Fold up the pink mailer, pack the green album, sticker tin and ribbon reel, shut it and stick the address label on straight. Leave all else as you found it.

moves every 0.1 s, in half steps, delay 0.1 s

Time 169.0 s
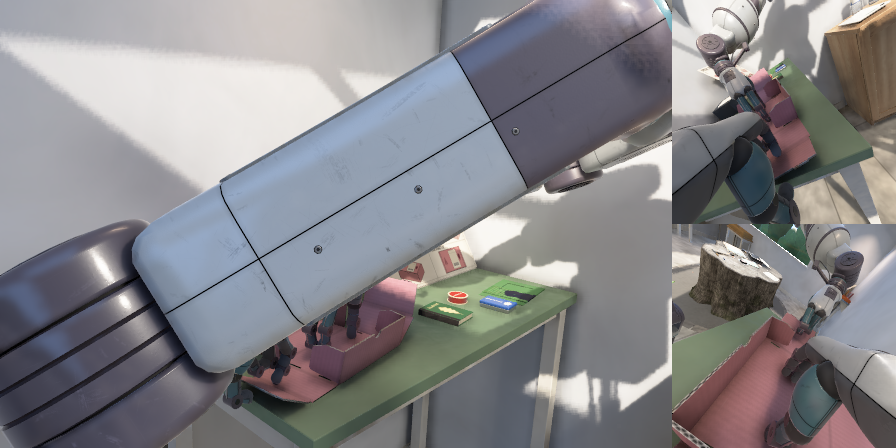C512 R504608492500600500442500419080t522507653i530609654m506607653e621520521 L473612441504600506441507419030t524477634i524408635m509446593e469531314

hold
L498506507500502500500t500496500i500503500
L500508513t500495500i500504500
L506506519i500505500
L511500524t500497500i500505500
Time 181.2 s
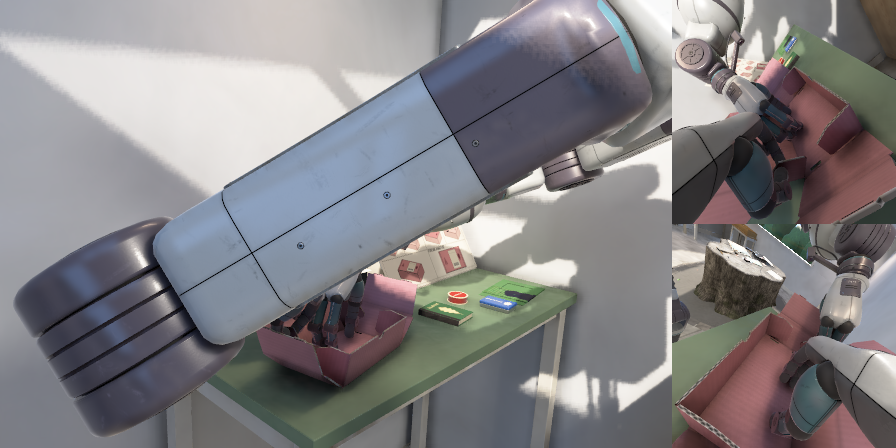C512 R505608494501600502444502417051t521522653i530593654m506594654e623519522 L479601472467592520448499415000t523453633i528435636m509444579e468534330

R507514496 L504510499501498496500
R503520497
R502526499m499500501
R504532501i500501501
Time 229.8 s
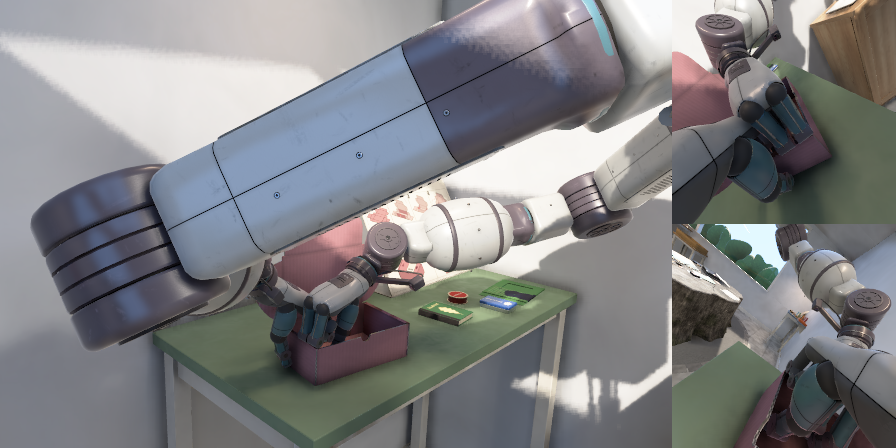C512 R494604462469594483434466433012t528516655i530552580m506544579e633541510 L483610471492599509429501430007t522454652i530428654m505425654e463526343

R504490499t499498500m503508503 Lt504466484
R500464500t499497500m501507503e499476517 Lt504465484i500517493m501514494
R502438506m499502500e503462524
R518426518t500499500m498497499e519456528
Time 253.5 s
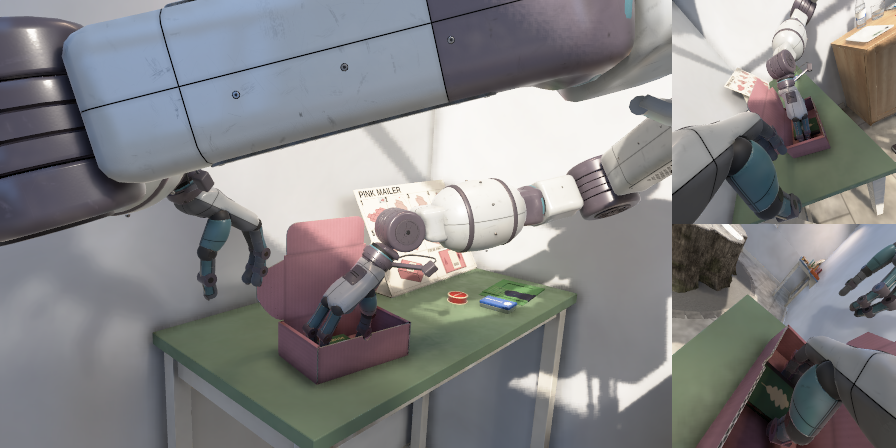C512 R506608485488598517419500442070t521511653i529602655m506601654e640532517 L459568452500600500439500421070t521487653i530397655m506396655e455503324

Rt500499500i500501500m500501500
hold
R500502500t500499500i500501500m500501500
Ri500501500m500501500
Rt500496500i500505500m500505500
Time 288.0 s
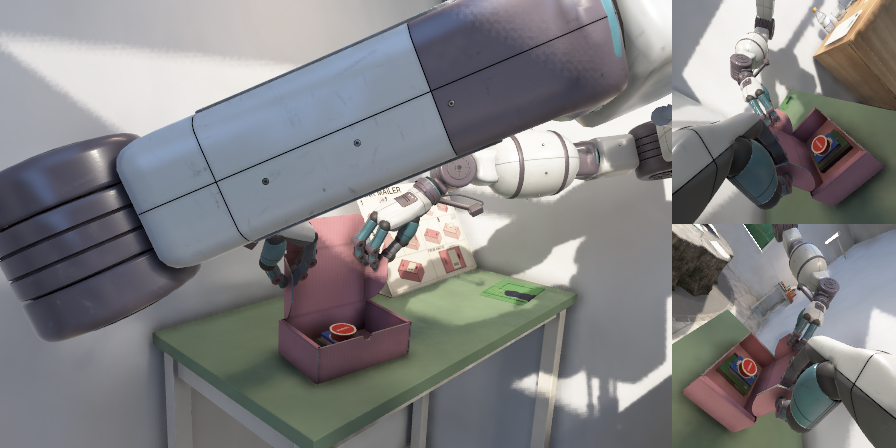C512 R522572507463591517422479441001t523546648i530563648m506572650e673512523 L481574477496591541419521445000t523454648i529437649m506430650e460520332

R497498490494522508500t502513496i500490497m500493500e516512491 L508500500506478492500t501490498i499508499m500504501
R497500490496522507500t501510497i500492499m500494500 L508502500505480494500t501494499i500505499
R498498492496520507500t501505499i500496500m500497500 L509500501505480494500t501499500i500501500m500502500
R497500490496520507500t501500501i500499501m500499501 L510500499506478494500t501502501i500499501m500501500
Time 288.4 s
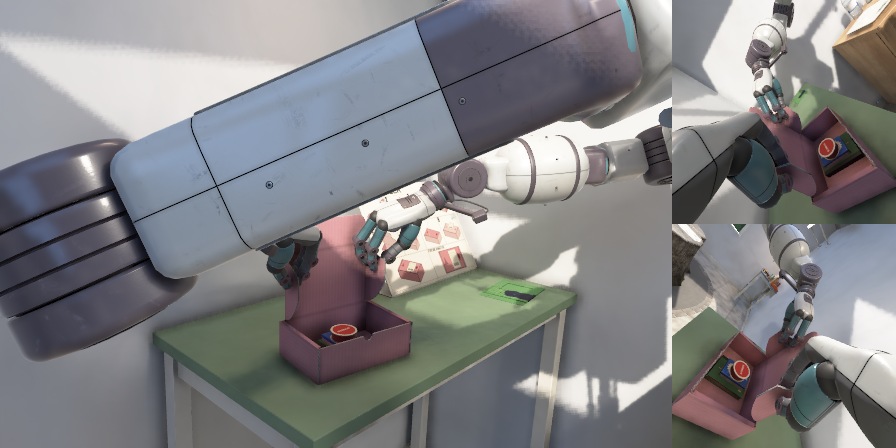C512 R522572505462590520415474455000t522545650i529562651m506568652e676515521 L483574477494590543429526435001t522457650i529439651m506431653e461520327

R498498492496522507500t501498501i500501501m500501501 L510500499506478494500t501504501i500497501m500499500
R497500490496522507500t502497501i500503501 L510500499506480494500t501501501i500498502m500502500e501498483
R495500491496520507500t502500501i500501502m500497500 L509500501504480493500t501500501
R493502492496522507500t501501500i501501501 L509502501504478493500t501500501m500502501
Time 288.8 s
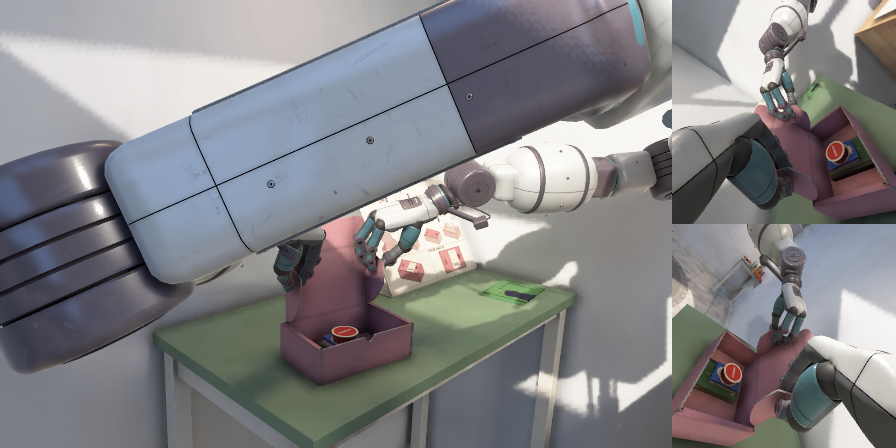C512 R522572504460589523411468468006t521539652i529563652m506568654e678522517 L484574477491589545441532426007t520462652i529437653m506432653e461520324

R491502490496528507500t501501500i501500501 L511502503506474492500
R490502488495532510500t501500500 L514502506508468491500t502500500i500499500
R490502488495532510500i500501500m500501500 L515502508508468491500
R488502489495528510500i500501500m500501501 L513502509508472491500m500499500
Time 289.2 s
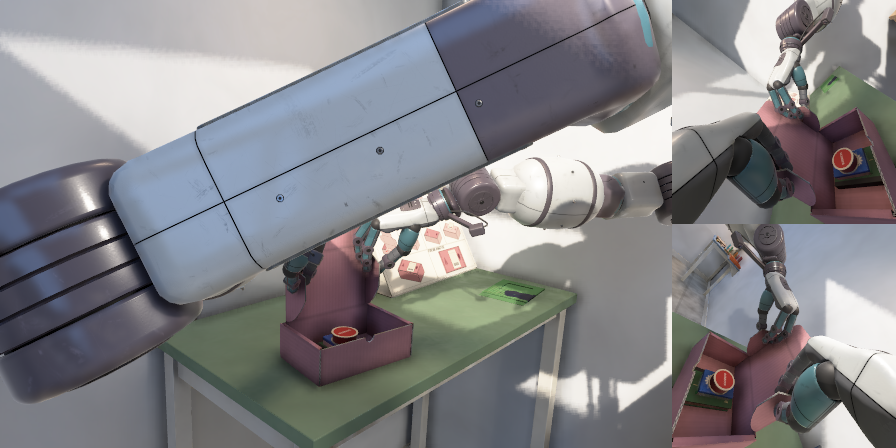C512 R520572503460588526408462486007t520537653i530564654m506565654e679535509 L486574478488588546457537418009t520464653i529436654m506434654e464525321

R487502491496520507500t502501500 L509500508506480494500t502499500i501499501
R489502493499512504500 L507500508503488497500
R493502496
hold
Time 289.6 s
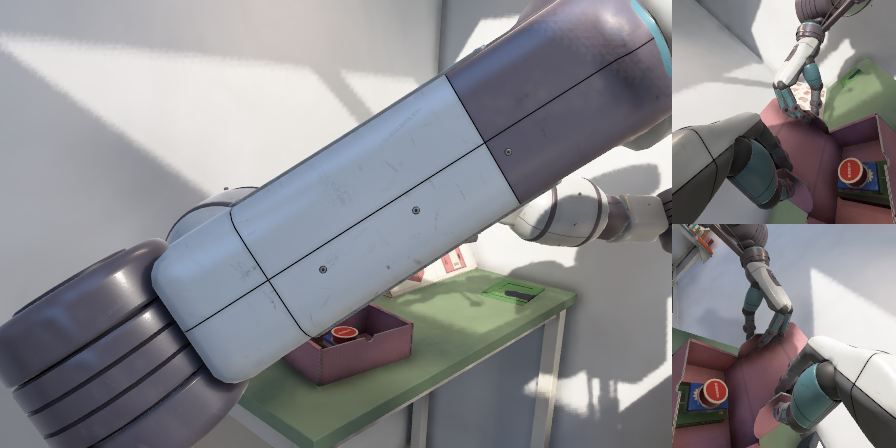C512 R518572501459587529410457501009t520536653i530565654m506565654e677546502 L488574479486587548471542414011t520465653i530435654m506433654e471536319

R498502501500502500500t502506501i500511501m500510500 L501502502
R500502500t502503501i500514501m500513500 Lt501499500
Rm500512500
Rt502501499 Lt501492500i500491500m500492500
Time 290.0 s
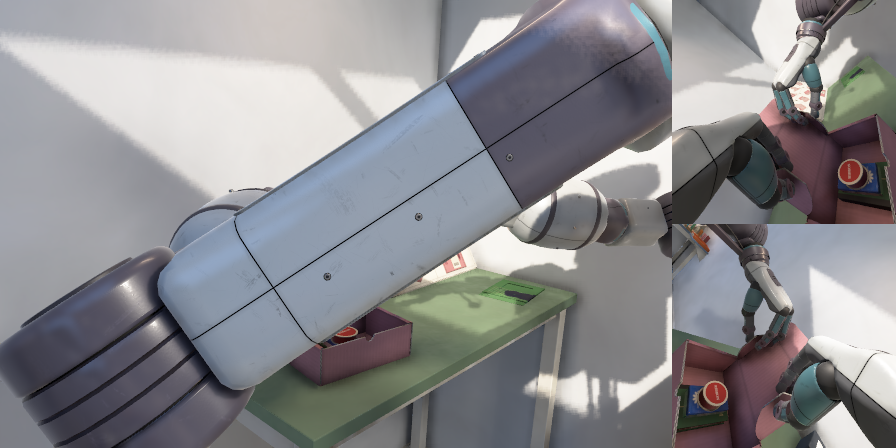C512 R518572501459586530410457502015t520538654i530574655m506574654e676547501 L489574480485587548471542414011t520466653i530435655m506433654e471537319

Lt502494500i500487500m500489500
Lt502496499i500488500m500490500
R500500500 Lm500494500
Rt501501500 Lt502499499m500496500
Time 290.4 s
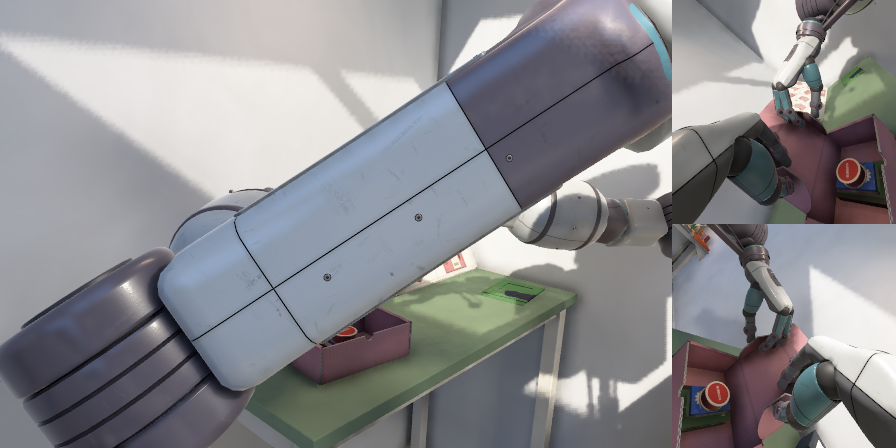C512 R518572501459586530410457502021t521537653i530579655m506580654e676547501 L488574479485587548471542414018t521462654i530423654m506424654e471537319

Lt502499500m500497501
R500502500 L500502500
R499504498 Lt501499500
L500504500500498500500t501500500
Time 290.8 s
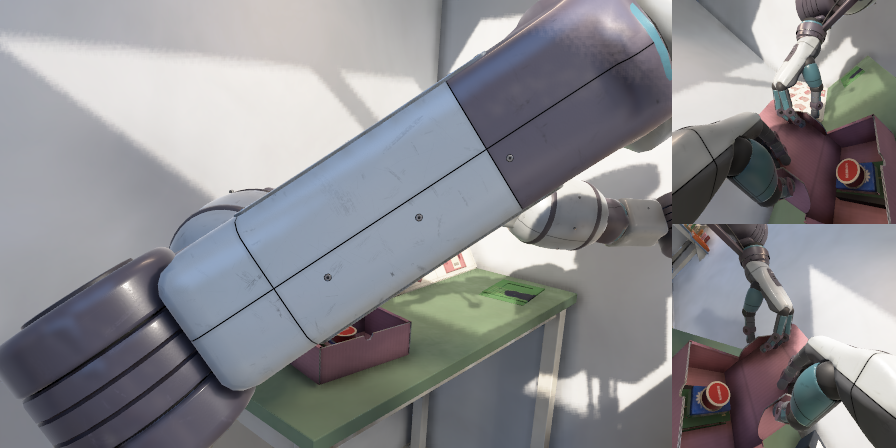C512 R518572501459586530410457502022t521537653i530579655m506580654e677547500 L489574479485587548471542414021t521462653i530421655m506420655e471537319

Rt502500499
Lm500501500
hold
Rt501501500
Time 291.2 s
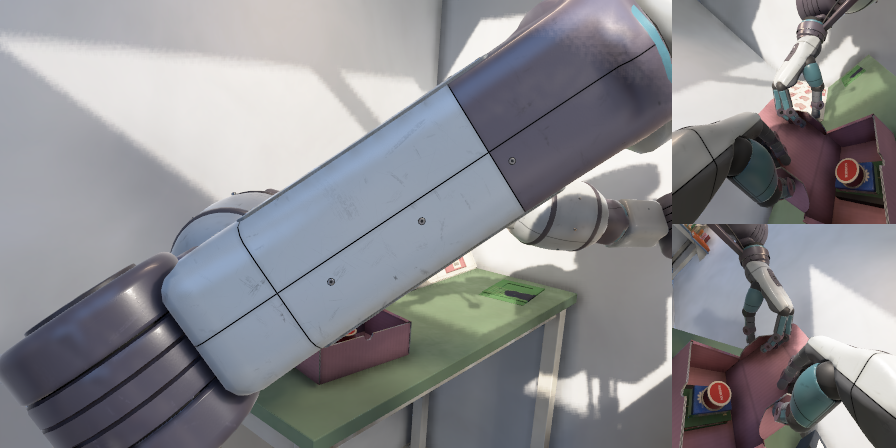C512 R518572501460586530410457502022t522536653i530579655m506580654e677548500 L489574479485587548472542414022t522463653i530421655m506420655e472538319

Lt501500500
R501500502501494498500t500497500i500504500m500504500 L500500500501506502500t501503500i500497500m500497500
R505500503505486494500t500492500i500508500m500507500 L497500497497514505500t501508500i500493500m500494500
R508500506504478493500t500488500i500511500m500510500 L492500494495522506500t501512500i500490500m500491500
R510502505504474493500t500485500i500511500m500510500 L491502492494526506500t500515499i500489500m500490500
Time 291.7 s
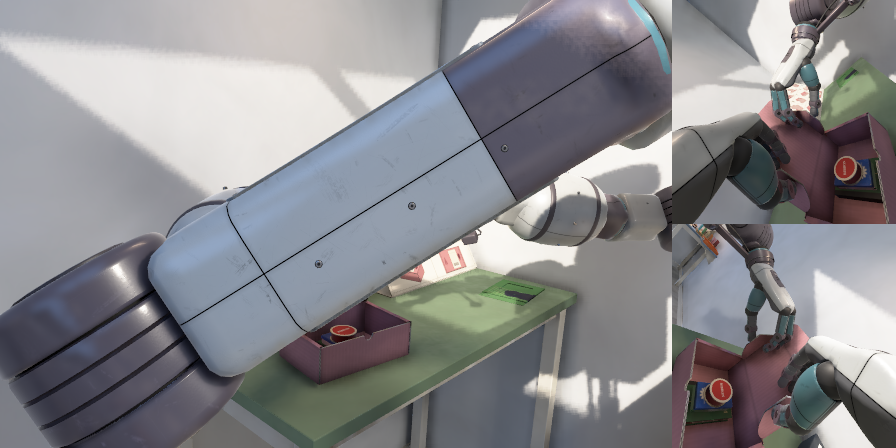C512 R518572501460587530409459495034t522530653i530584655m506585654e677545503 L488574479485587548465541415032t522469653i530416655m506416655e470534319

R511500507504474493500t500487500i500508500m500508500 L489502493494526506500t500514499i500491500m500491500
R511500509504476493500t500491499 L490498495494524506500t500510499m500493500
R509496510504476493500 L488496493494522506500
R509496510504478493500t501500500 L488496493494522506500t500499500m500499500
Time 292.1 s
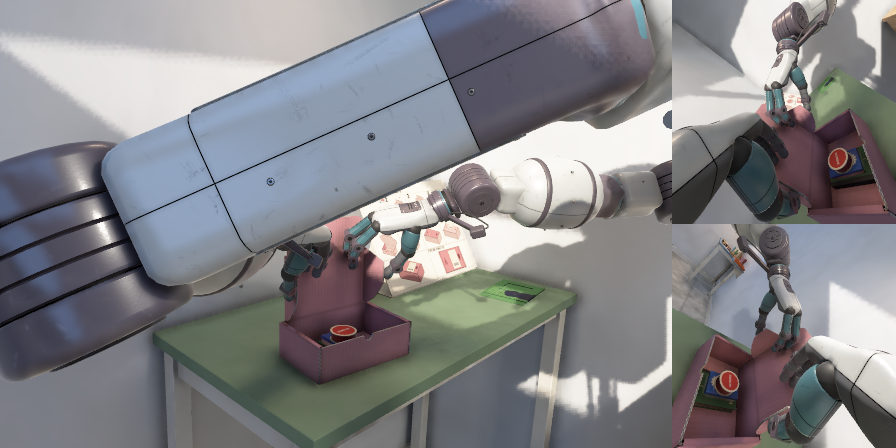C512 R520572502460588526409465478058t521515652i530594655m506594655e678532511 L486574478489588547449535421059t522485652i530406655m506405655e462521322

R507494510504476493500t500505501 L488494495494524506500t500494501
R507494510503474491500t500506501 L489494497494526506500
R507492515503474491500 L487492500494526506500
R506492513503474491500t500503500 L487492500494526508500
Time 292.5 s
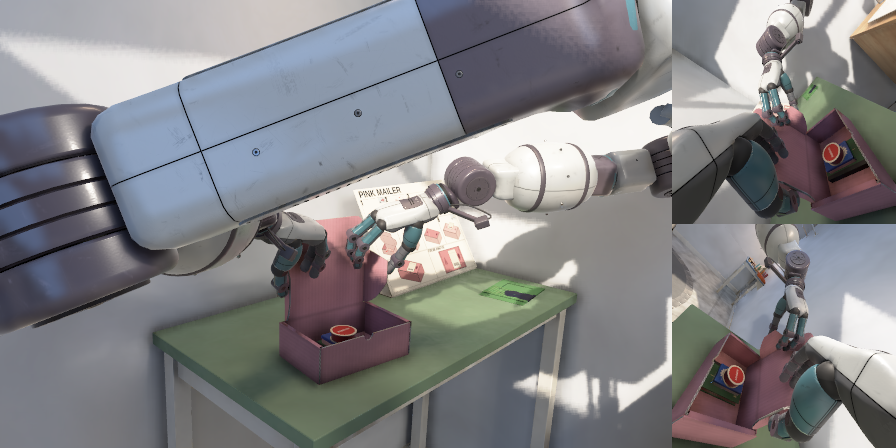C512 R522571504460589522413471461055t522519653i530594655m506595655e678520518 L484573476492589545435530430055t522480653i530405655m506405655e459515325

R516484518504476493500 L478484490494524508500
R536466529503480495500 L461466474495520506500t499499500e492476494
R548456540498488494500 L446454466494510500500
R544456543491498490500 L447456470490502495500
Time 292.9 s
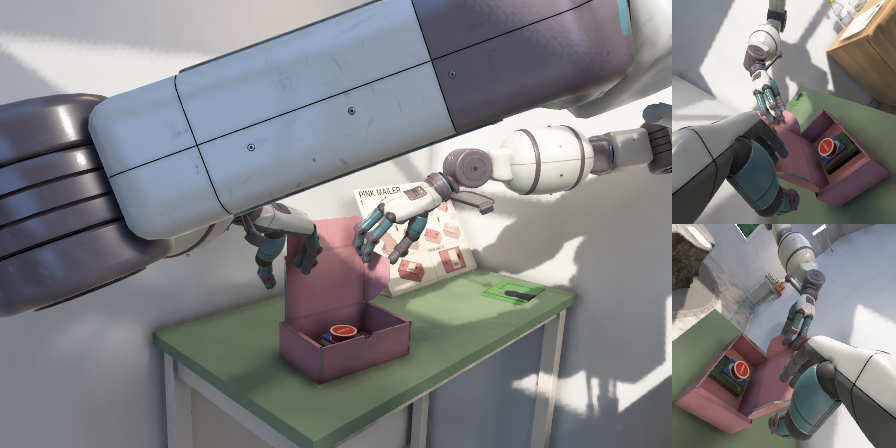C512 R527567508461590519418476448053t522521653i530594655m506595655e678509523 L478569473495590543424524440053t521479653i530405655m506405655e458513326

R531472539481508487500 L457472484484492488500
R510486533475516487500 L465486500480484481500
R496496526473520485500 L474496512477478478500
R488500522473522485500 L482500518477478478500
